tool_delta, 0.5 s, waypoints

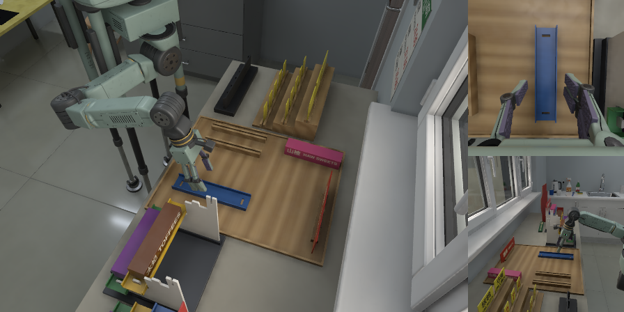R -90 813 610, 29 95 -11, -34 0 -94, 66. Base. Camera 897, 0 76 64, 100 0 0

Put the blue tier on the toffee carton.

R500500553 B500500500
